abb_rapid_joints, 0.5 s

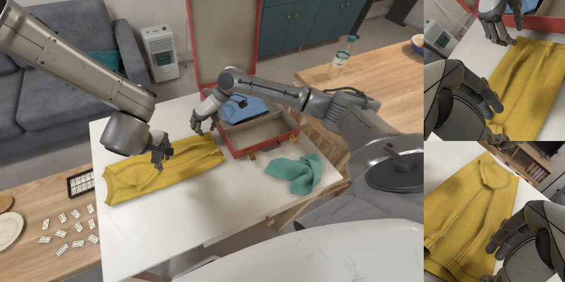R joints 39 51 -45 97 90 -65 -51, 600 -226 58, 0 0 -100, 4 100 0, 28, tips 15 28 134, 24 73 136, 7 73 135, -11 73 131. L joints 116 19 -125 109 -124 31 -74, 484 -29 133, -15 9 -99, -85 50 17, 28, tips 15 -28 134, 25 -72 136, 7 -73 135, -11 -73 131. Torso joints 772. Base. Head -24 53. Camera 123 -33 682, 54 -25 -80, -41 -91 0
T_ROB_R: MoveAbsJ [38.5,50.8,-44.8,96.6,90.2,-65.2,-51.1], vmax, fine, tool0;
T_ROB_R: g_MoveTo 28.2;
T_ROB_R: Set_thumb [14.9,28.4,134.0];
T_ROB_R: Set_index [24.5,72.8,135.6];
T_ROB_R: Set_middle [6.6,72.8,135.3];
T_ROB_R: Set_ring [-11.3,73.4,131.0];
T_ROB_L: MoveAbsJ [115.9,19.3,-125.5,108.8,-123.8,31.4,-73.7], vmax, fine, tool0;
T_ROB_L: g_MoveTo 28.3;
T_ROB_L: Set_thumb [14.8,-28.1,134.5];
T_ROB_L: Set_index [24.8,-72.4,135.5];
T_ROB_L: Set_middle [6.6,-72.9,135.3];
T_ROB_L: Set_ring [-11.2,-73.1,131.1];
Set_torso [771.8];
Set_base [0.0,0.0,0.0];
Set_head [-24.3,53.3];

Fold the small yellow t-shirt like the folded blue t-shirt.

T_ROB_R: MoveAbsJ [38.4,50.6,-44.9,96.3,90.1,-65.1,-51.3], vmax, fine, tool0;
T_ROB_R: Set_thumb [15.1,28.0,133.9];
T_ROB_R: Set_index [24.5,72.9,135.6];
T_ROB_R: Set_middle [6.3,72.9,135.1];
T_ROB_R: Set_ring [-11.2,73.6,131.6];
T_ROB_L: MoveAbsJ [115.7,15.2,-124.2,104.6,-124.7,28.2,-77.7], vmax, fine, tool0;
T_ROB_L: g_MoveTo 28.7;
T_ROB_L: Set_thumb [14.9,-28.0,133.9];
T_ROB_L: Set_index [24.9,-72.9,135.3];
T_ROB_L: Set_middle [6.7,-73.2,135.3];
